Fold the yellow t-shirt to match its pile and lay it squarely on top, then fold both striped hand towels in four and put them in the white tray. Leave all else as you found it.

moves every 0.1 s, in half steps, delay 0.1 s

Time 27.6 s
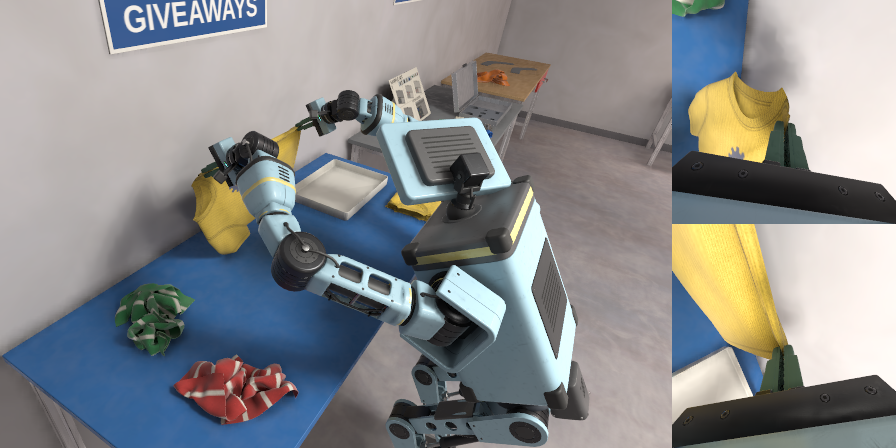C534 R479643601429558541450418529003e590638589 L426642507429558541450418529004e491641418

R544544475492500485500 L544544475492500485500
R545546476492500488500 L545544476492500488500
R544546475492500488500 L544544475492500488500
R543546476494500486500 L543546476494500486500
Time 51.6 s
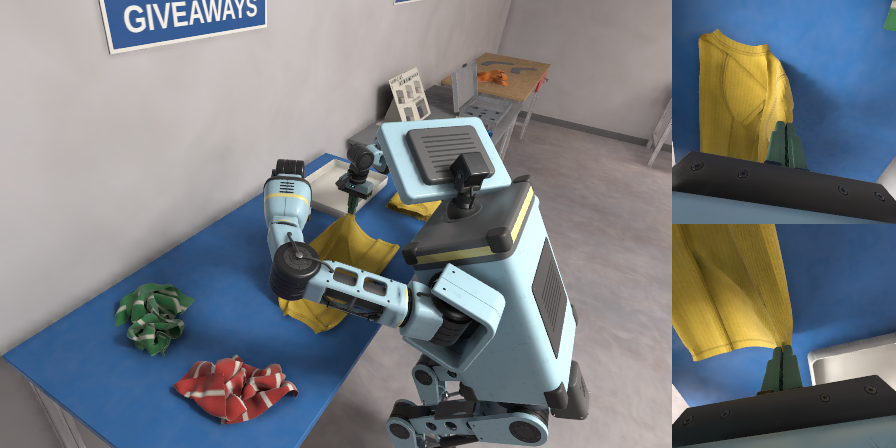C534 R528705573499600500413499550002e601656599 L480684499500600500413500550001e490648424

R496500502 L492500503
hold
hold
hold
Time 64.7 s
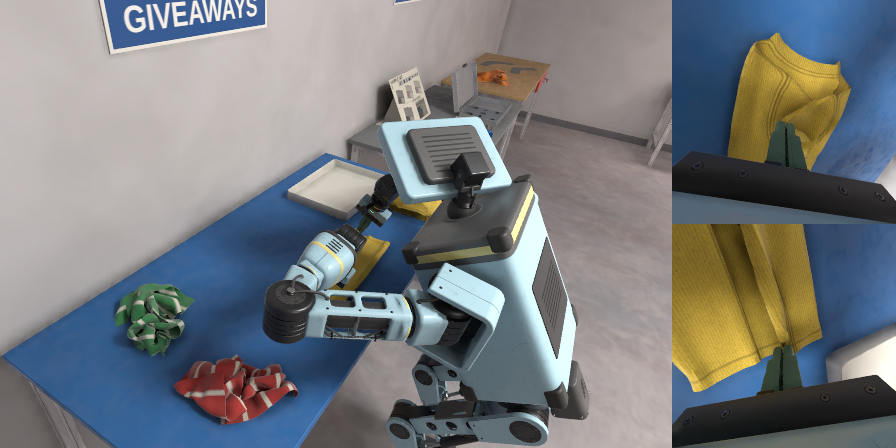C534 R538720567468593518419463546002e617663604 L505714482471594517418466546001e489657402

R501506499 L505516497
L505512497
hold
hold
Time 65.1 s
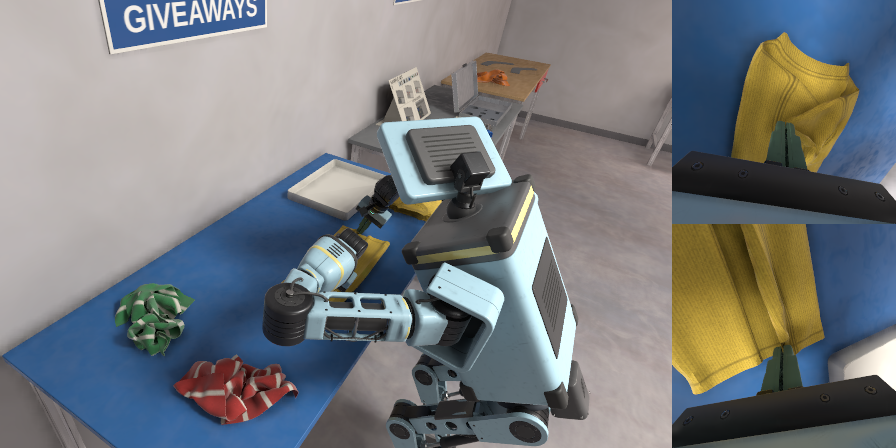C534 R539721567468593518419463546002e617664604 L507717481471594517418467546001e488659402

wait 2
R504500498501500501510 L503498500500500500510
R508498497501500501518 L505498497499500499519
R510496495 L507498495497500497500
R507494495500500500505 L507496495497500497507
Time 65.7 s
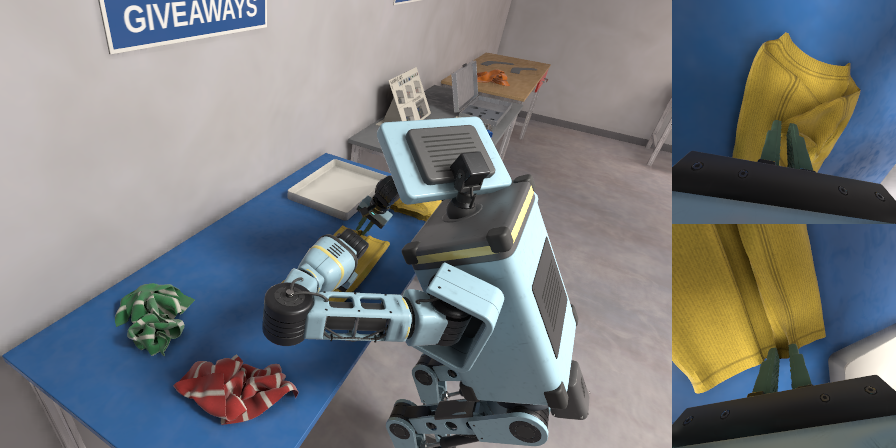C534 R540721567468593519419462546020e617664604 L507717481471594516418467547017e488659402

R505494497 L508496497498500496500
R505494497499500499500 L508494497497500495503
R507494495 L507494495497500495500
R507492495497500497505 L507492495497500495503
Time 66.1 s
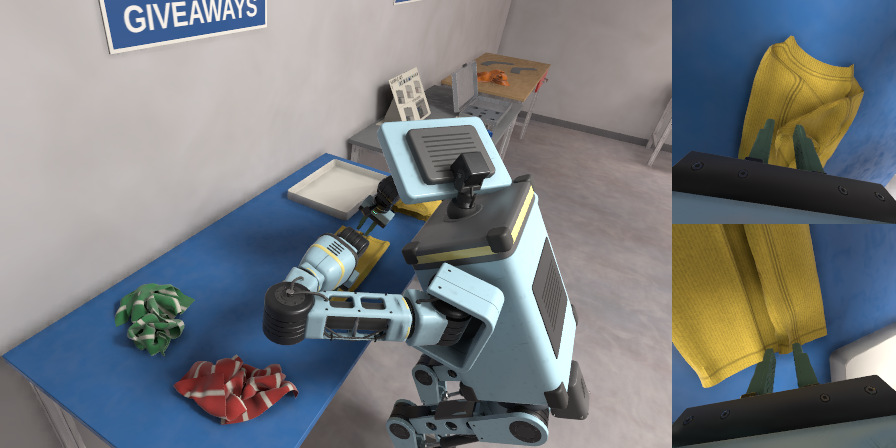C534 R541720566468593519419463546025e618663605 L509716480474596514417471547027e488658402

R507492498498500496500 L507492495497500495500
R506492500498500496500 L505492497497500495500
L504496498498500496500
R501498499
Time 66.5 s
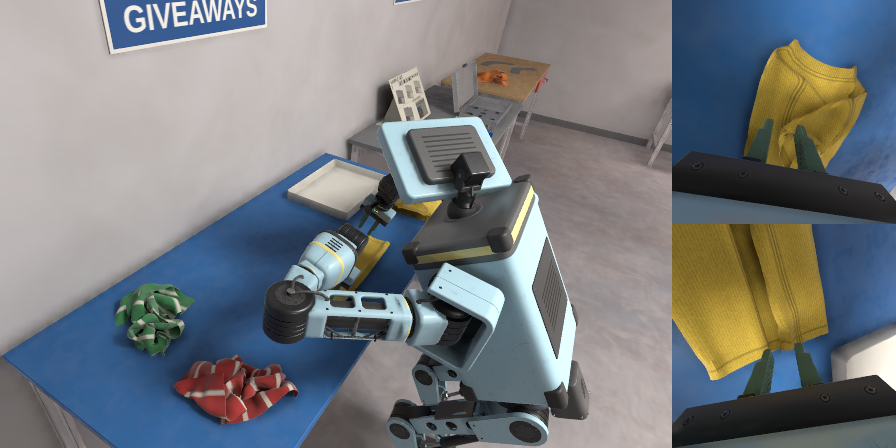C534 R542718565470594517418465546030e618662605 L510714479478597512416475548030e489657402

hold
hold
hold
R501494499499502499500 L500494500499500499500
R503484497497502495506e496484499 L500486500498500496505
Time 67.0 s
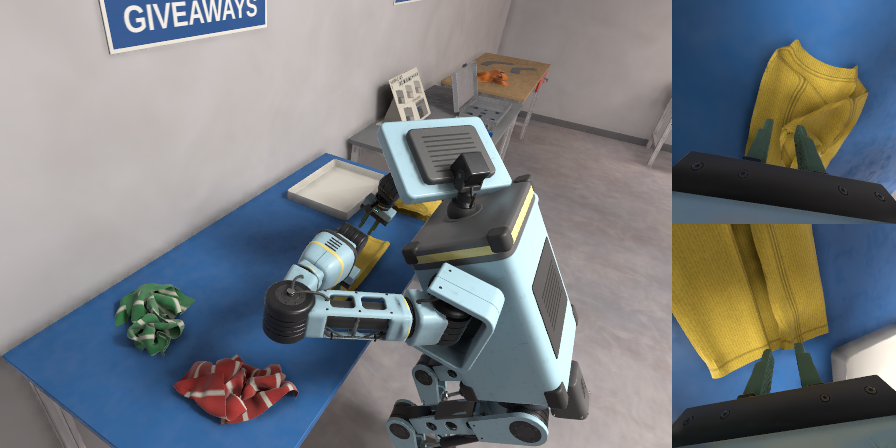C534 R542718565470594517418466547030e618662605 L511714479479597512416476548030e489657402

R505472494492504491500 L499472499495500493500
R508460488489508488505 L497462497494500489506
R511450485489514485500 L494454497492500488500
R510444482488516484500e486484498 L488452495492502488500e505472494
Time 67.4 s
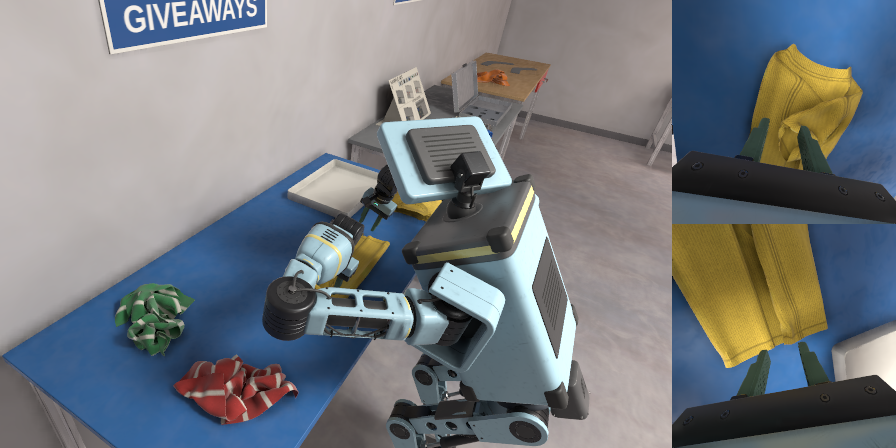C534 R544711563478597512419475552040e617659604 L510708479485599509414483549040e489655402

R509446481486520485500e480470493 L486450495494504489500e505480497
R509452478489522485503 L481454494494504489500e504484493
R507454480491524486500 L474460493494508489500e504486493
R506456478489526488500 L467462495495510490504e504486490
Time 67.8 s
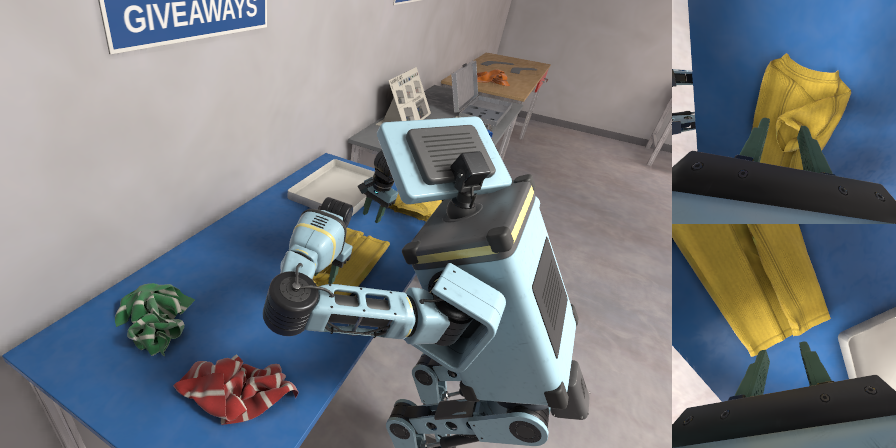C534 R546698558491599506427490568043e611651602 L506696477495600503415494553040e490649400

R503462479491528489500 L461468495494512492500
R502466477492530491500 L459472495494514495500
R500476482494526495500 L460480497497512497500
R499484486496522496500 L466488496499510499500
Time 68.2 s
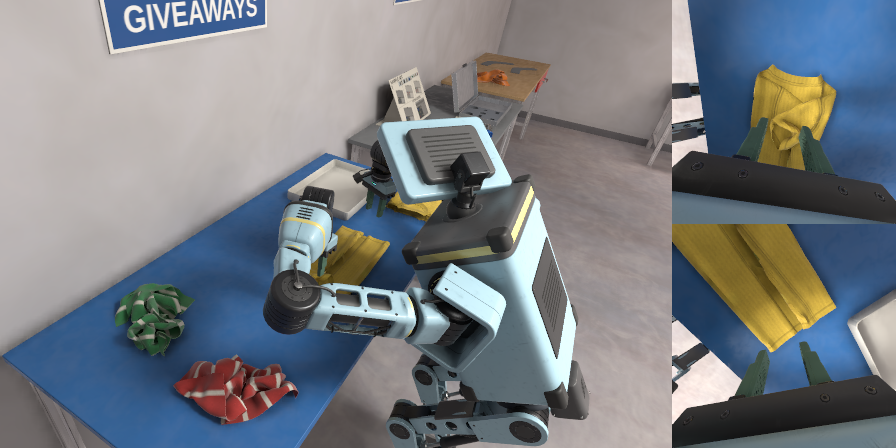C534 R546691554498600501441498581043e608648600 L498691476499600500420499560044e490648400

R500490492497516497500 L477494496499508499500
R500494494499510499500 L486496498500506500500
hold
hold
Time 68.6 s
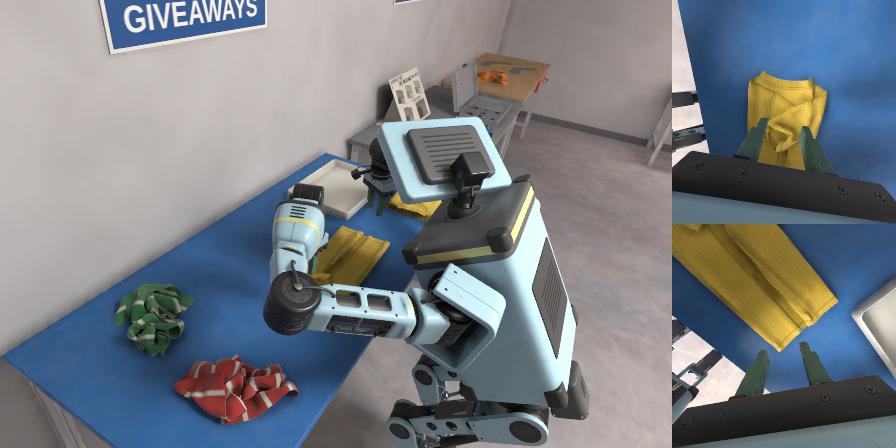C534 R546689552500600500450500586043e606647599 L494689476500600500423500564044e490648399

hold
L497502503500502500500
L493506507500506500497
L489510515499512501500
L486514522499518501495
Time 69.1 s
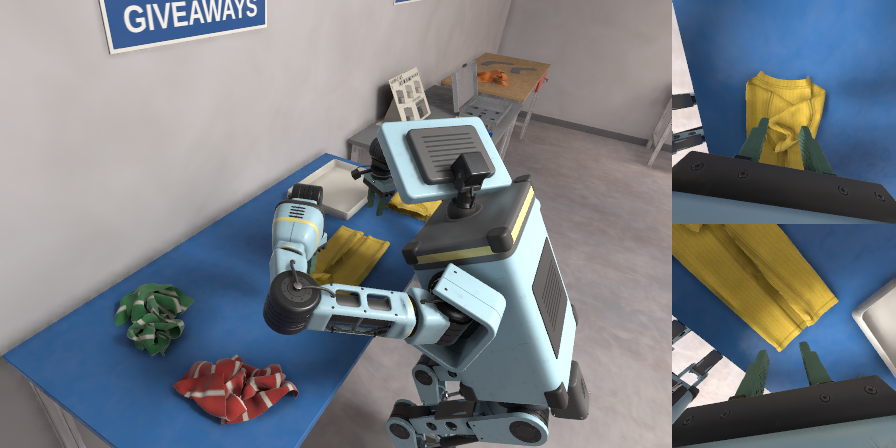C534 R546689552500600500450500586043e606647599 L493690477500600500425500566041e490649400

L482520529499526504500
L478526534499530504496
L478528534499532507500
L479530532499532507495e497504530
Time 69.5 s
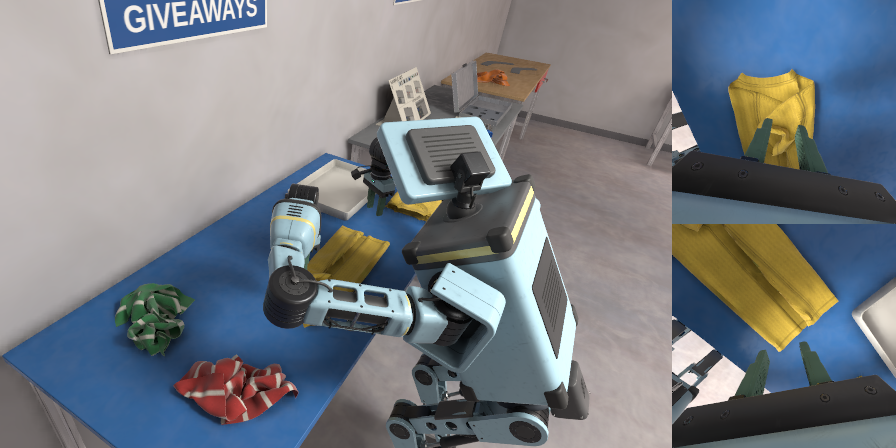C534 R546689552500600500450500586043e606647599 L489695483497600499440499580033e489651406

L482532529498530509500
L486534528498530509496
L489534525498530509500
L491536522499530510500
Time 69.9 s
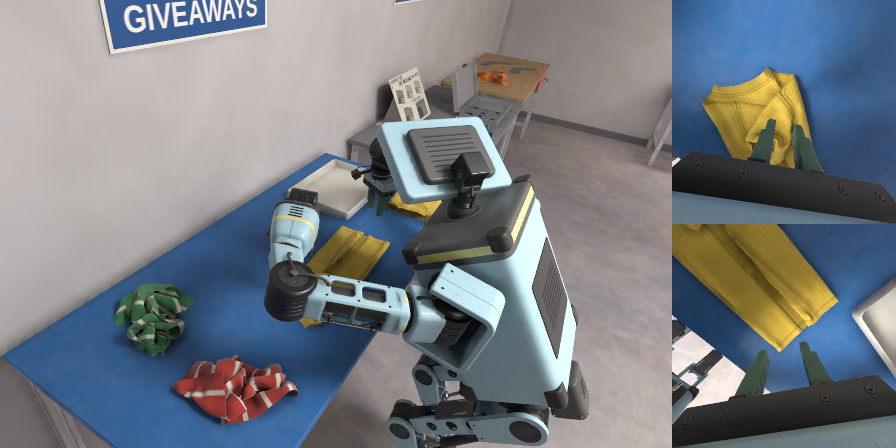C534 R546689552500600500450500586043e606647599 L485703490490600499462498593024e488653413

L497536519499530510500
L501538517496530510500
L501540514495528512500
L499542513496528513497
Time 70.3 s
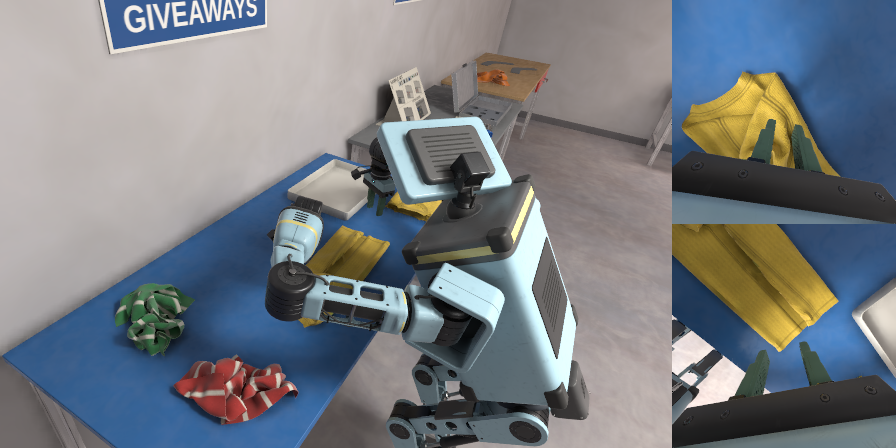C534 R546689552500600500449500586043e606647599 L485710494483599499481498598024e488656416

L502538510495524512497
L502530507496518510500
L502520504499512507500
L501514501499508504500
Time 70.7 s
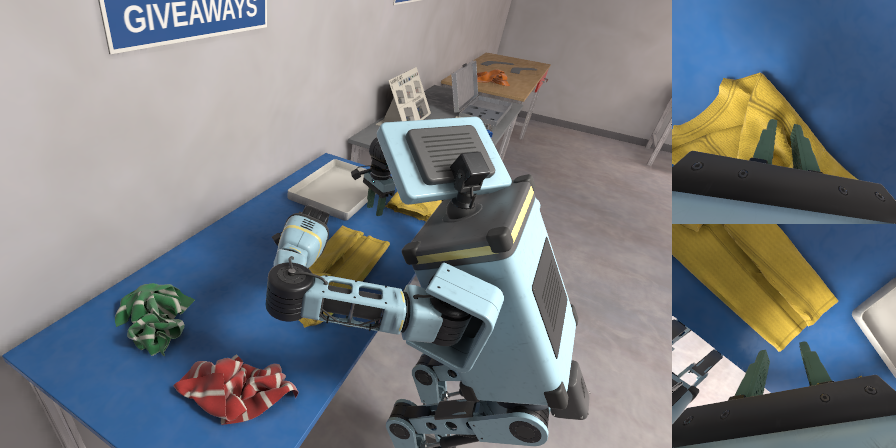C534 R546689552500600500450500586043e606647599 L485717496475597500497499600021e488659418

hold
hold
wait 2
L507502501
L517506502
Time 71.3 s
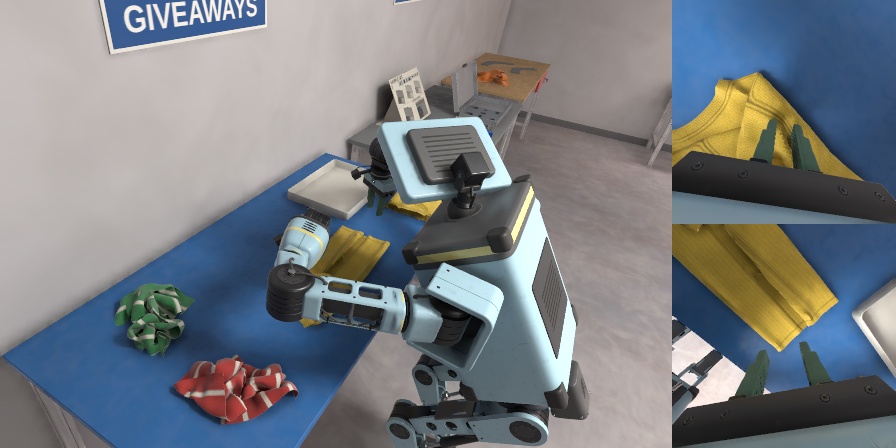C534 R546689552500600500450500586043e606647599 L485718496474597500500500600021e488660419

L531508501e500496506
L540508503
L544504505
L545504503
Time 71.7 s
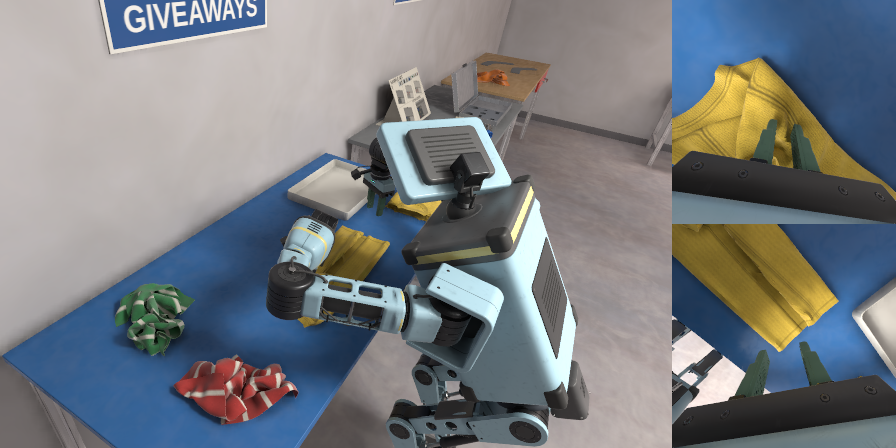C534 R546689552500600500450500586043e606647599 L491720496474597500500500600021e488660420

L548502503
L550502504
L550500504
L550500504
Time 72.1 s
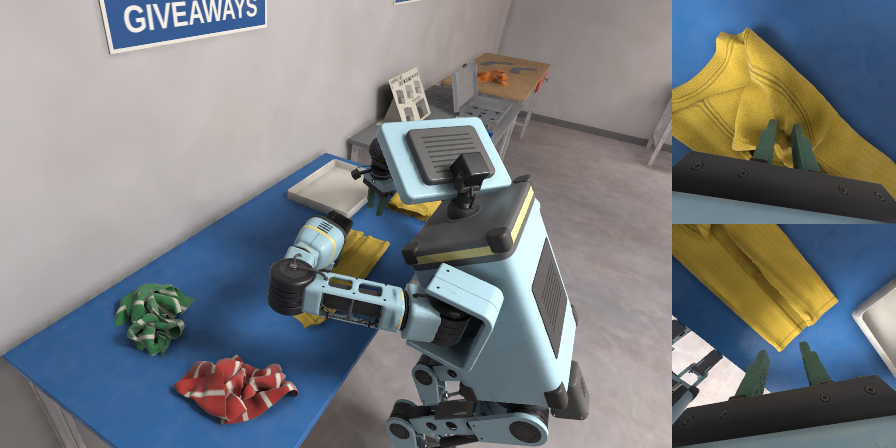C534 R546689552500600500450500586043e606647599 L501720497474597500500500600021e488660424

L547500504
L544500502
L538500499
L534498498e505490518
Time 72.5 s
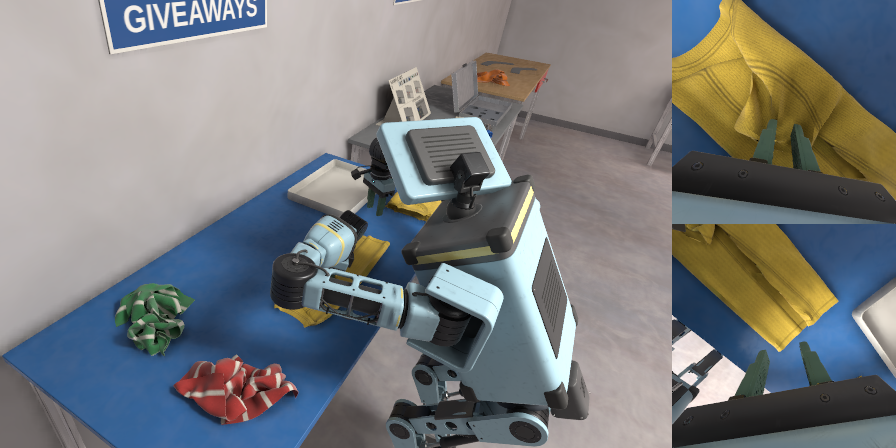C534 R546689552500600500450500586043e606647599 L512720497474597500500500600021e489660430

L527488497e503486511
L520476496
L512474495
L508474497
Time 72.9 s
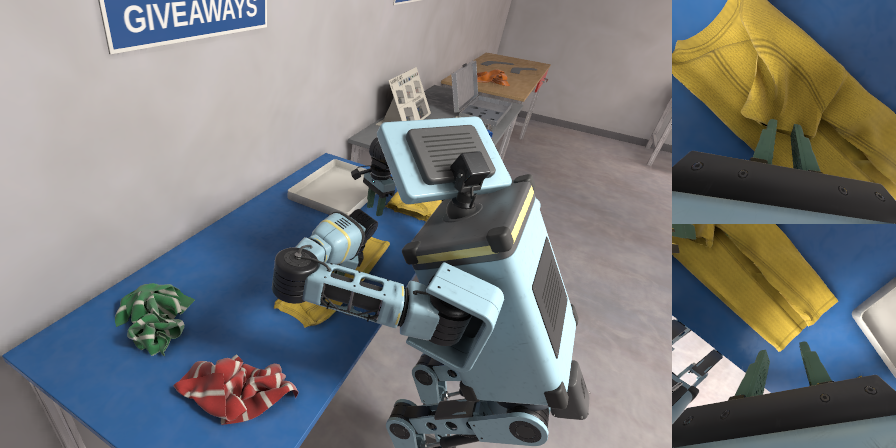C534 R546689552500600500449500586043e606647599 L517718497474597500500500600021e490658431

L504484498
hold
hold
L499492499500500497500
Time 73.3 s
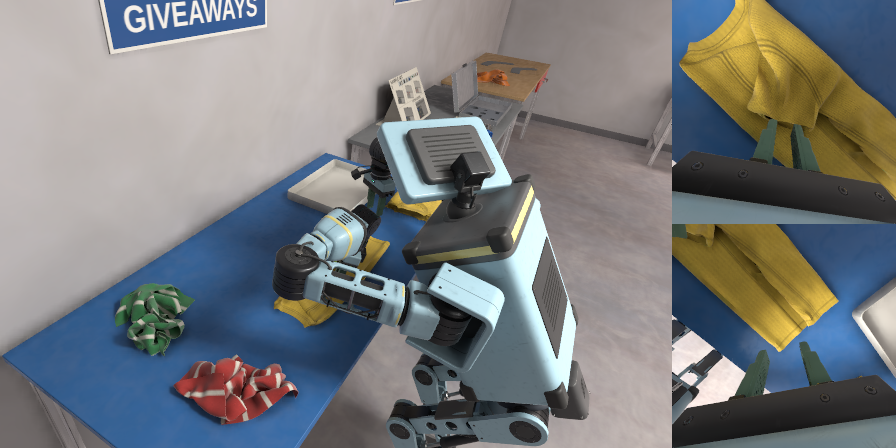C534 R546689552500600500449500586043e606647599 L518714496474597500500500600021e490656431

L494482497500502494504
L488466495500506492500
L483452492498508487505
L474440490498512485500
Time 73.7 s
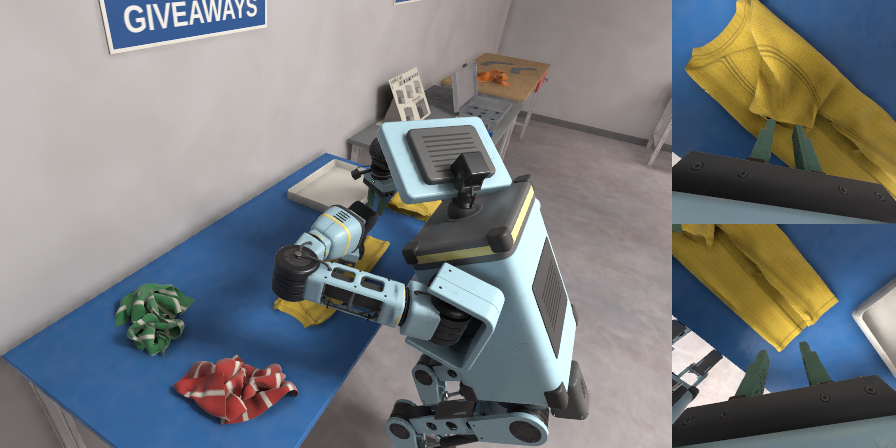C534 R546689552500600500450500586043e606647599 L517709495479598500503500600029e489654427

L464436486498514482504
L455446484498518482500
L448462486498520485504
L441474488498524490500
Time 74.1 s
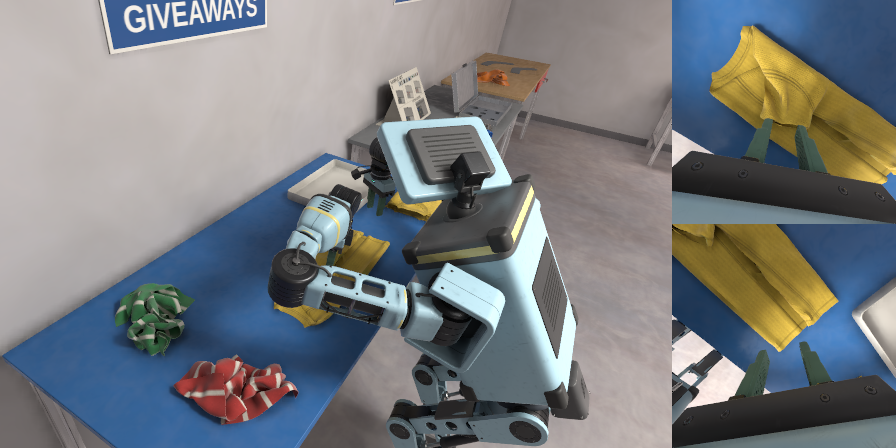C534 R546689552500600500450500586043e606647599 L509697493492600500514501599037e489652418

L434480487498526490505e500498476
L424484489500530492500e500496476
L419488489500532494500e499504483
L426494490500528497500e500504492
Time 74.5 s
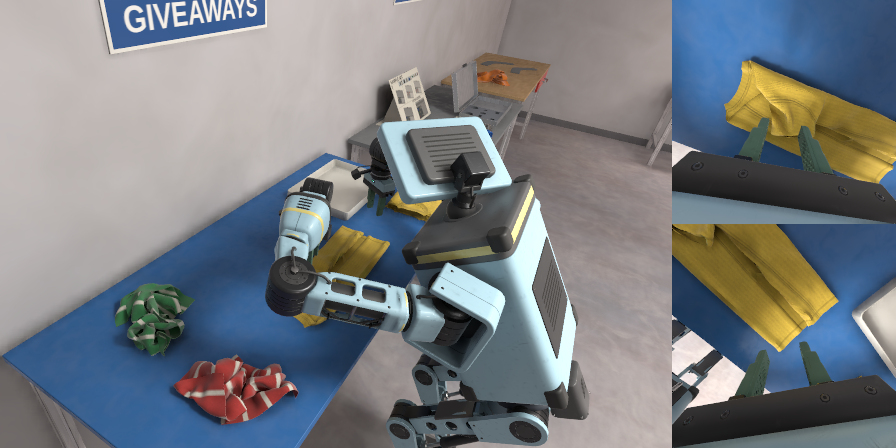C534 R546689552500600500450500586043e606647599 L496693491498600500531501595042e488652414

L440498492499524499503e498506496
L457498497500518500500e500502500
L473498497500510500500
L486500498
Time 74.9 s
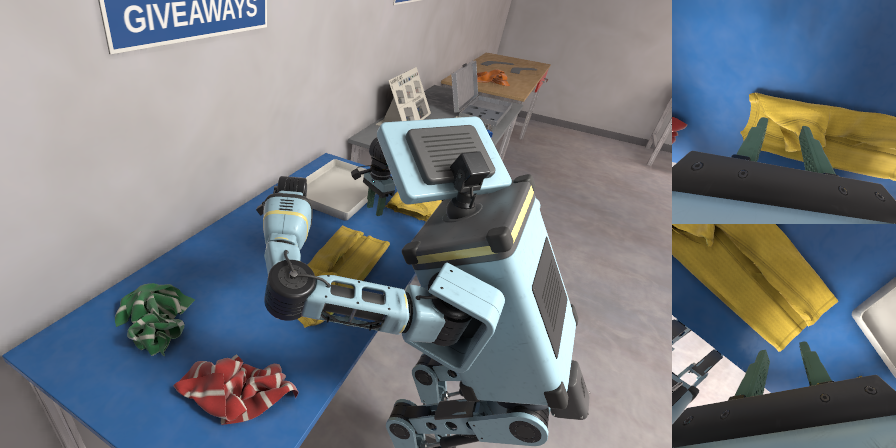C534 R546689552500600500450500586043e606647599 L483692489500600500548500588045e488653413

hold
hold
hold
R498500496501502499500
R497502489500506500503
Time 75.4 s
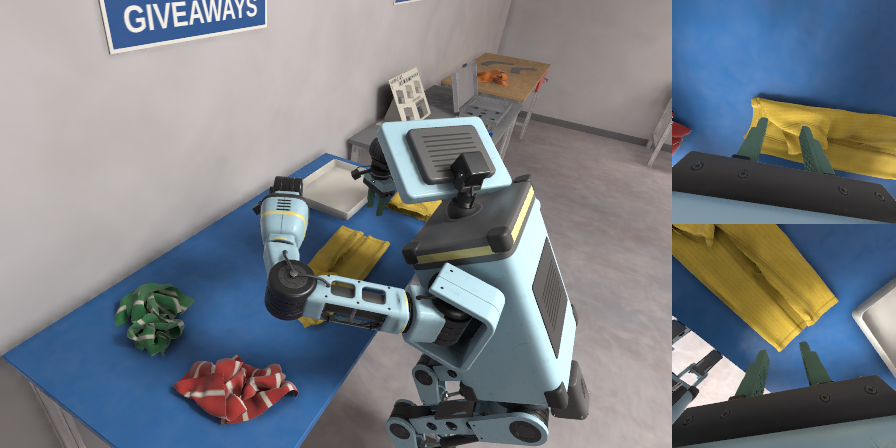C534 R546689552500600500450500586043e606646599 L481692489500600500549500587045e488653413

R493504481500512500500
R491504471500518500500
R488506460500524500500
R485508451500530500500e466482481
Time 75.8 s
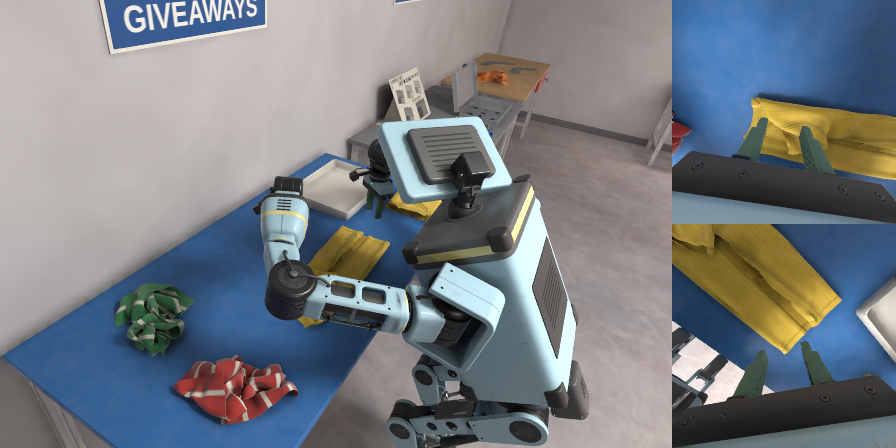C534 R545690548500600500457500590046e603646598 L481692489500600500549500587045e488653413

R483508447500532500500e461486478
R484506446499532501500e460486475
R484508446499532501500e457492473
R484510448500534500500e459490471
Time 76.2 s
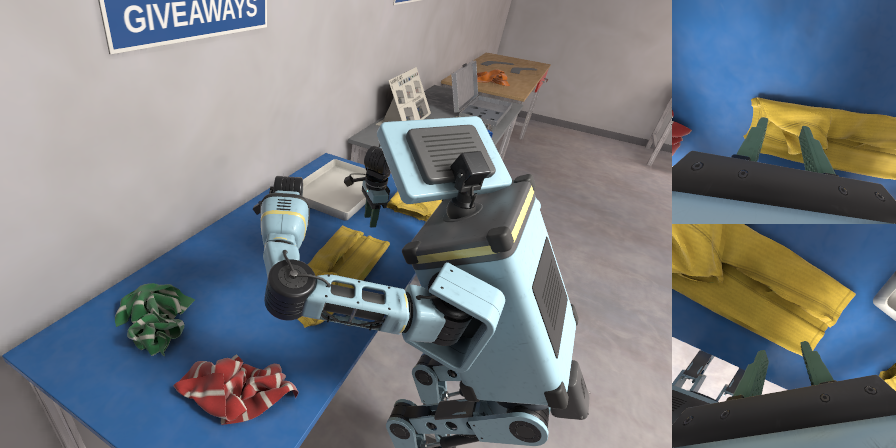C534 R542691537500600500479500598046e595643593 L481692489500600500549500587045e488653413

R483510447500534500500
R483508447499532501503
R484506446499532501500
R484506448500534500500
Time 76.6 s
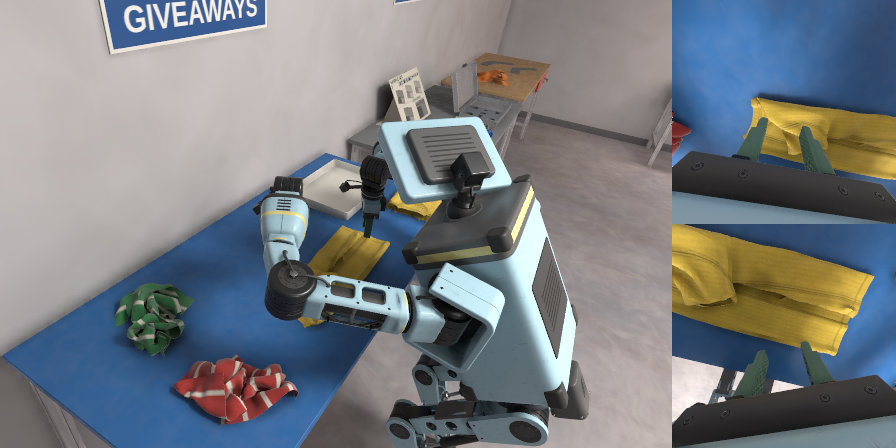C534 R538694526500600500503500600047e586641587 L481692489500600500549500587045e488653413

R484508448500532500500
R486510447499532501500
R484508446499532501500e467486459
R484508448500532500500
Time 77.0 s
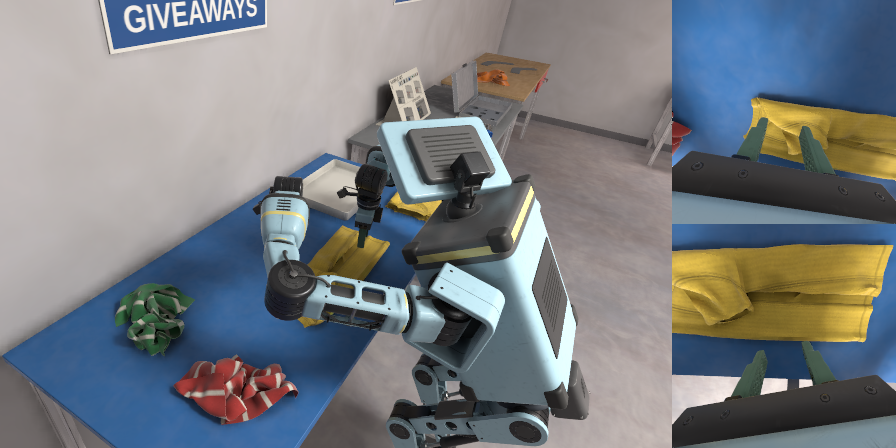C534 R535695515500600500528500596049e577639579 L481692489500600500549500587045e488653413

R486506455500526500500
R490506467499520501500
R493504478499514501500
R496502486500508500500
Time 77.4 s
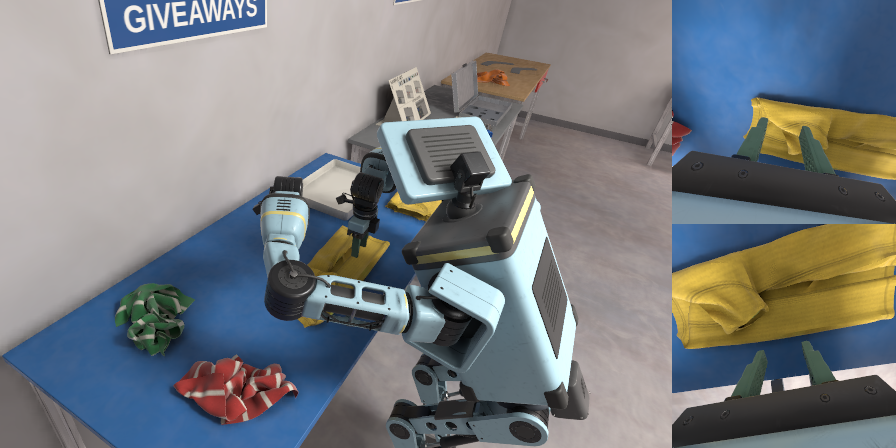C534 R532697505500600500546500589049e571637571 L481692489500600500549500587045e488653413

R498500493
hold
hold
L504504498
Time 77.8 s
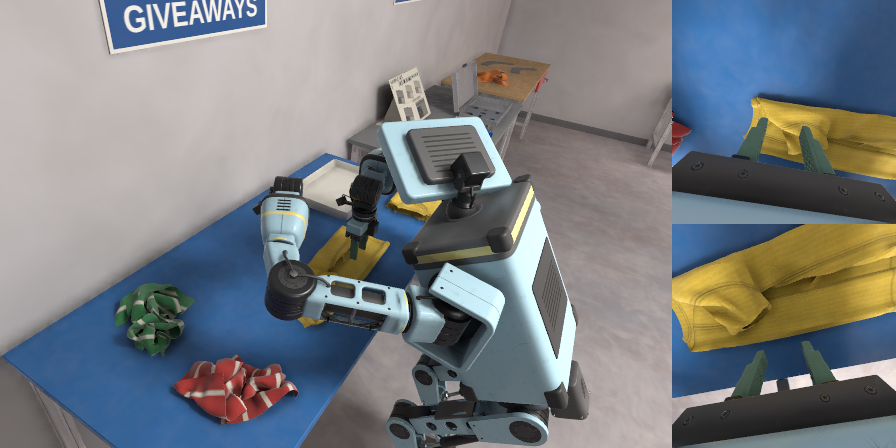C534 R531697503500600501549500587049e570637569 L481692489500600500549500587045e488653413

L510512498500496500494
L514524496500492500500
L521534495500488500494
L524542492500488500500
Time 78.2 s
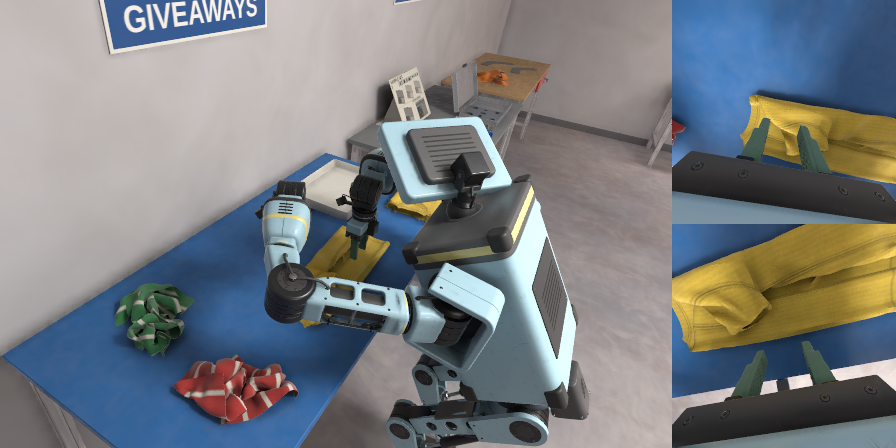C534 R531697503500600500549500587049e570637570 L484697488500600500544500590033e488655411

L525548493500488500493
L521552495500490500500
L517552496500492500500
L513554498e499520489
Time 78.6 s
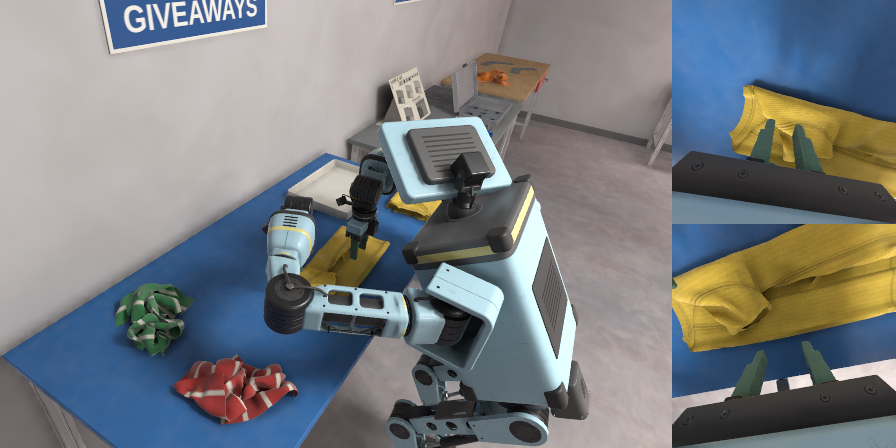C534 R531697503500600500549500587049e570637570 L488706487500600500538500592026e488659410

L511554497
L507550498
L506544500
L503532500
